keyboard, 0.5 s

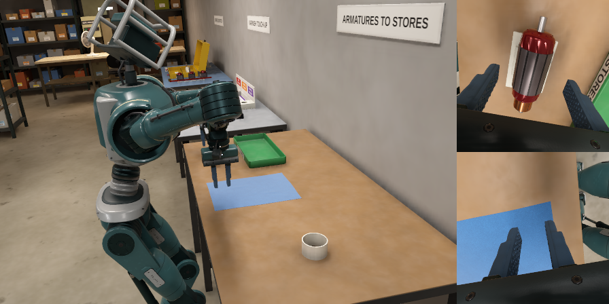R -55 537 1121, 1 100 -1, -98 1 -18, 30. L -98 552 1566, 0 100 -1, 98 0 18, 79. Base. Camera 633, -2 36 93, 100 6 0

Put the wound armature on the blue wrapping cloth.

L> d1 f33 s9 q1
